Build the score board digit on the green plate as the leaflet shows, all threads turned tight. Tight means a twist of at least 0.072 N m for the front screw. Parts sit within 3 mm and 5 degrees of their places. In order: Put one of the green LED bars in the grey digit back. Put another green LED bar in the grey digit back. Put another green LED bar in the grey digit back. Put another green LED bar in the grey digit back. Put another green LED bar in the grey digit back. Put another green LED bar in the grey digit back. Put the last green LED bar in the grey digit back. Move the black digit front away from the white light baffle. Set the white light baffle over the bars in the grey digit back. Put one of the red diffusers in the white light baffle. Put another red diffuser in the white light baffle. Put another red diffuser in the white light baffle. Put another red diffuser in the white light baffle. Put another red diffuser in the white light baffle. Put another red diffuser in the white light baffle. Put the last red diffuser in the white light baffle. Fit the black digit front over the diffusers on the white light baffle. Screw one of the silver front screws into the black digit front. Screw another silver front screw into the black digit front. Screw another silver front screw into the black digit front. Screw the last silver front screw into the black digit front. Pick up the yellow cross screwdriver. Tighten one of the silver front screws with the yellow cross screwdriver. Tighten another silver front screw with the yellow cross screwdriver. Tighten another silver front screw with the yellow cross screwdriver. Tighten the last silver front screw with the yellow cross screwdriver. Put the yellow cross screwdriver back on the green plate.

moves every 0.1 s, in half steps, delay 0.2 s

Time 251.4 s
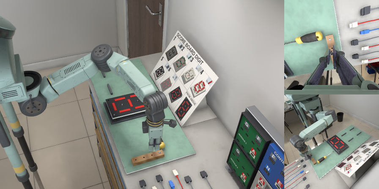C542 R512752455500600500514500401008e460697531

R490500627499412501500e445494590
R489500629500412500500e445510587
R490502630501412501500e441508580
R489500631501410501500e434492570
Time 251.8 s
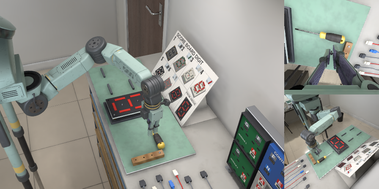C542 R510751478501600499564499423008e449697549

R489500631501408501500e430486563
R489500629501410501500e431490556
R490500630500410500500e437512556
R490500630500412500500e441514549
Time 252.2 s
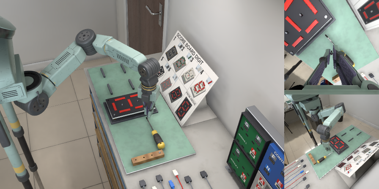C542 R507751506500600500598500478008e435696563

R490500630500412500500e442504540
R490500627501412501500e444492529
R490502616501420501500
R492508595501434501500
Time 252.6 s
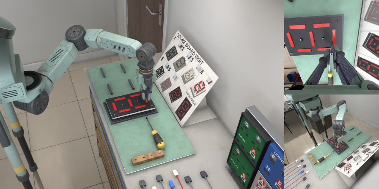C542 R505751533500600499591500541008e422697572

R495518558501458499500
R498526524501482499500
R500522508
R501512501
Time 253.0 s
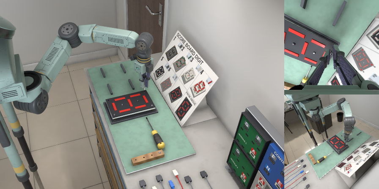C542 R504753550500600500567500574008e416697575

R500508500
hold
hold
hold
